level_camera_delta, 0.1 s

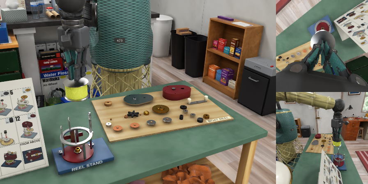R -189 329 842, 0 100 1, -93 0 37, 7. Camera 631, 1 42 91, 100 -2 0

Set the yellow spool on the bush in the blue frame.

R495524471499498501493
